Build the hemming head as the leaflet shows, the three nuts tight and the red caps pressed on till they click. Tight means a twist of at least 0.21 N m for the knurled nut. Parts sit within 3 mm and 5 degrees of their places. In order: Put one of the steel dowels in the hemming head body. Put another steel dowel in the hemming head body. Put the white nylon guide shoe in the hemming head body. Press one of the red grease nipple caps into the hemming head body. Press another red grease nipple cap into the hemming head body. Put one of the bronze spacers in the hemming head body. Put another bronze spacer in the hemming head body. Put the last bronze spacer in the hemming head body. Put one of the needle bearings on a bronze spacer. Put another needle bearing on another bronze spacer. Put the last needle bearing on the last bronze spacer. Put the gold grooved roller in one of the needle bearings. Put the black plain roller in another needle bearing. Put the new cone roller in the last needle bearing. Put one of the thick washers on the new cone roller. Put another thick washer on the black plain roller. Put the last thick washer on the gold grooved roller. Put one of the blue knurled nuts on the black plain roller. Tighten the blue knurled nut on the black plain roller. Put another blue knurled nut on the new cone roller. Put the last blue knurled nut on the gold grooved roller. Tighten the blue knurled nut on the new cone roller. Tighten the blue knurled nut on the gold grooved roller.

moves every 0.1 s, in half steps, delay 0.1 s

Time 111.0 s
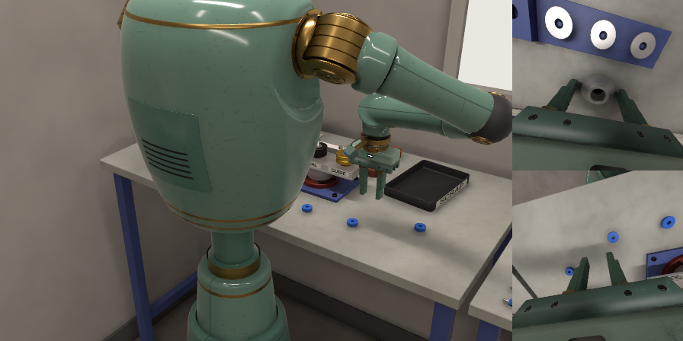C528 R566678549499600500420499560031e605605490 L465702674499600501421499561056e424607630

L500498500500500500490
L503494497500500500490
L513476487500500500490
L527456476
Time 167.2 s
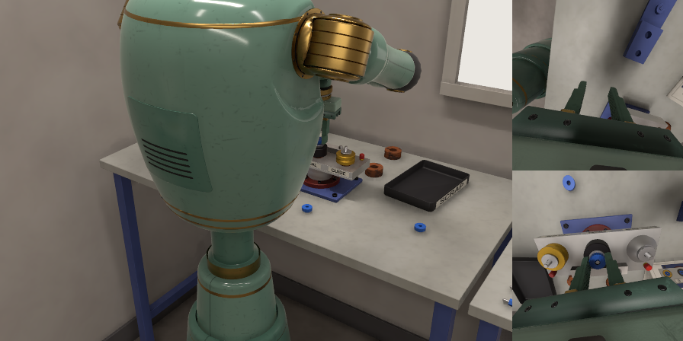C528 R539669609499600500425499566026e577599548 L487678610500600501551500586040e421603631

R503500500500612500500
R501500501500602500500
R501500501500564500500
hold
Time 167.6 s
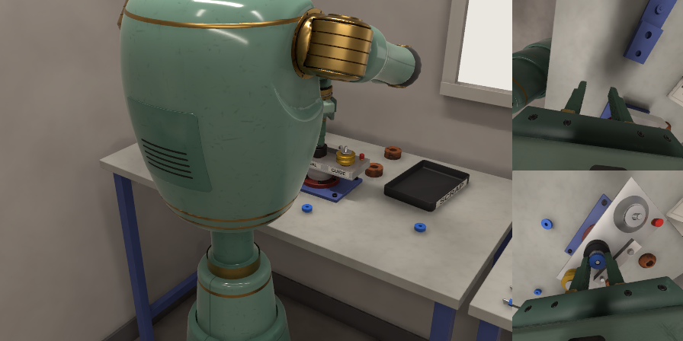C528 R539669609499600500484500599026e577597549 L487678610500600501551500586040e421603631

hold
hold
R501500499501454499514
R501500499501408499510
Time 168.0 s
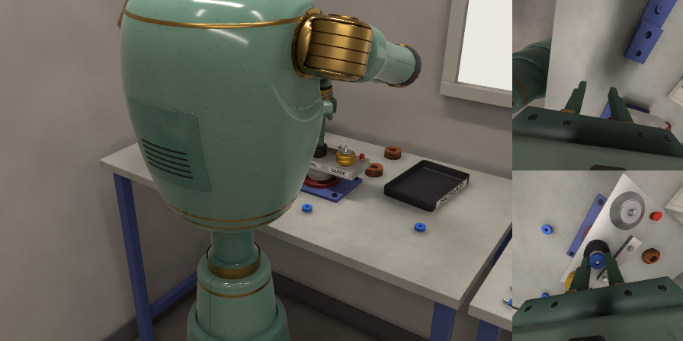C528 R539669609500600500473500596038e577598548 L487678610500600500551500586040e421603631

R500500500500390500500
R500498500500388500500
R499498499500390500500
R499500499500390500500
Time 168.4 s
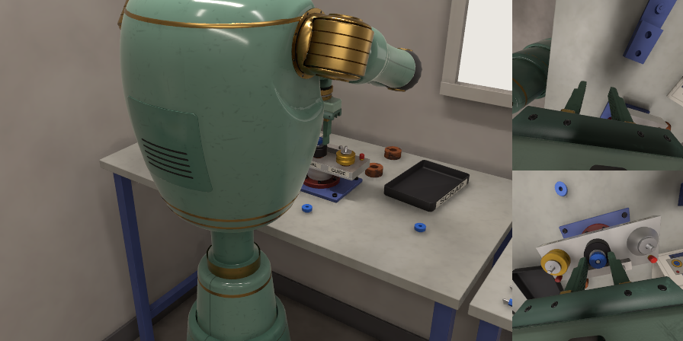C528 R539669609499600501411499545036e577600547 L487678610500600500551500586040e421603631

R500500500500390500500
R500500500499390499500
R499500499499390499500
R499498499500390500500
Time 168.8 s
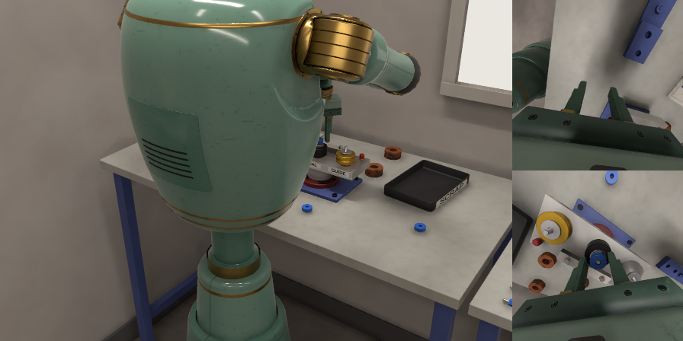C528 R539669609499600500407499464036e577602547 L487678610500600500551500586040e421603631

R500498500501390499500
R500500500501390499500
R499500499500390500500
R499500499500390500500
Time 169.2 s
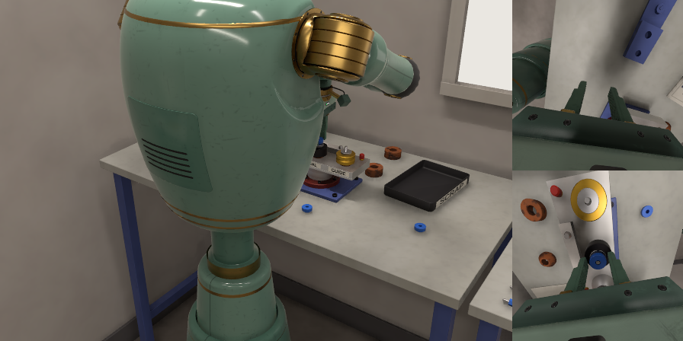C528 R539669609499600500464500407036e576603546 L487678610500600500551500586040e421603631

R500500500500390500500
R500500500500390500500
R500498500500390500500
R501498499501390499500
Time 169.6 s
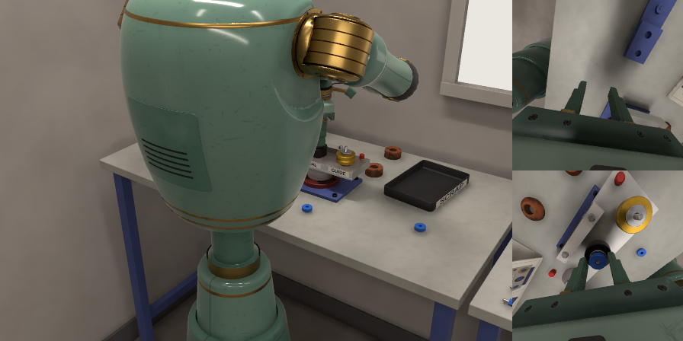C528 R539669609499600500545501411036e576605546 L487678610500600500551500586040e421603631

R499500499501390499500
R499500499500390500500
R500500500500390500500
R500500500500390500500
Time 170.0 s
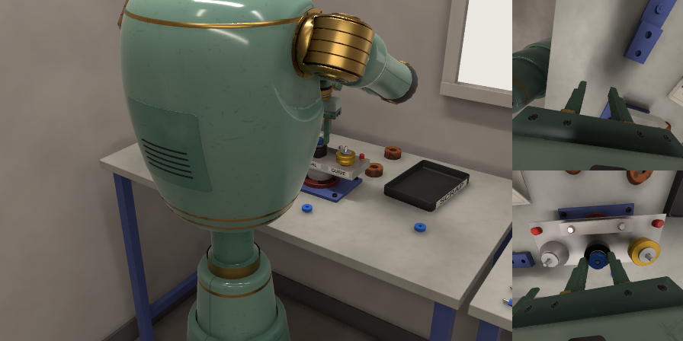C528 R539669609499600500596501473036e575606545 L487678610500600500551500586040e421603631

R500500500500390500500
R500498500500396500464
R500498497500434500500
R500500497500482500500
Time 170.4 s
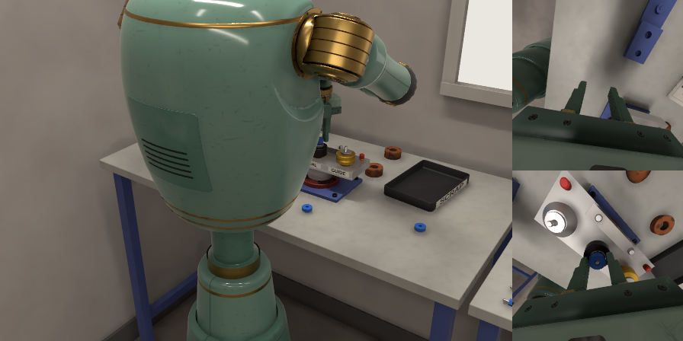C528 R539669609499600500591501541027e575607545 L487678610500600500551500586040e421603631

R501500499501540499500
R501500499501588499500
R501500499500608500500
R501500499500612500500
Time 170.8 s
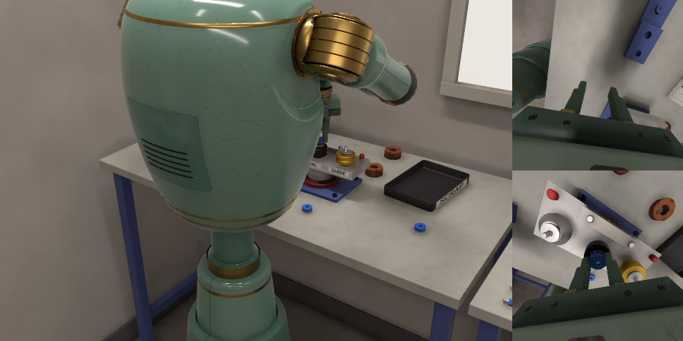C528 R539669609499600501600501490027e575606545 L487678610500600500551500586040e421603631

R501500499500612500500
R501500499500610500500
R501500499500610500500
R500500500500610500500
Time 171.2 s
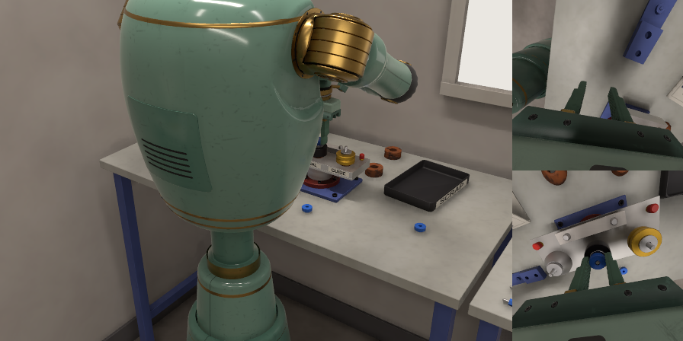C528 R539669609500600500568501426027e575605546 L487678610500600500551500586040e421603631

R500500500501610501500
R500500500501612501500
R500500500500612500500
R500500500500610500500
